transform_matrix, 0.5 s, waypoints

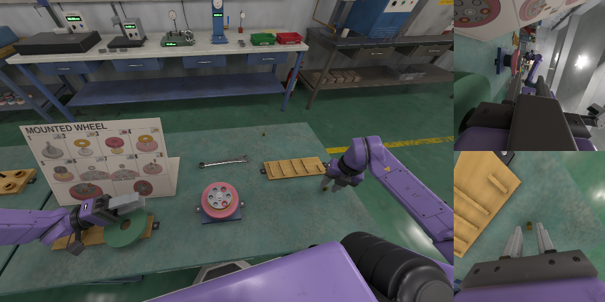R 298 -466 40, 0 0 -100, -68 -73 0, 30. L 371 195 127, 10 -100 0, 0 0 100, 32. Base. Head -14 50. Camera 124 -19 585, 62 -16 -77, -25 -97 0
right matrix: 0.733 -0.681 -0.003 0.298 -0.681 -0.733 0.001 -0.466 -0.003 0.002 -1.000 0.040; gripper: 0.030
left matrix: 0.995 0.000 0.097 0.371 0.097 -0.001 -0.995 0.195 0.000 1.000 -0.001 0.127; gripper: 0.032
base: 0.000 0.000 0.000
head: -0.251 0.879

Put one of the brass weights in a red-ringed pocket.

right matrix: 0.733 -0.680 -0.003 0.297 -0.680 -0.733 0.001 -0.465 -0.003 0.001 -1.000 0.023
left matrix: 0.995 0.001 0.097 0.371 0.097 -0.001 -0.995 0.195 -0.001 1.000 -0.001 0.127
